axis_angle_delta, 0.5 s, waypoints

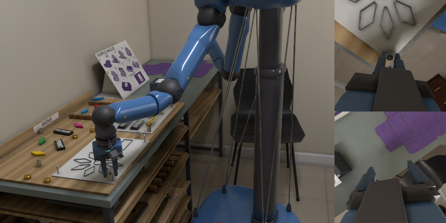R 441 -468 971, 41 -28 -87, -29 -94 17, 94. L 263 761 870, 10 -14 -99, -79 -61 0, 26. Base. Camera -469 1747 1533, 42 -84 -35, -90 -43 -5

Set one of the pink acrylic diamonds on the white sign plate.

right position: 0.0 0.0 0.0
left position: 0.4 -1.0 4.8; rotation: 0.89 -0.32 -0.33 3.1; gripper: 4.2
base: 0.0 0.0 0.0
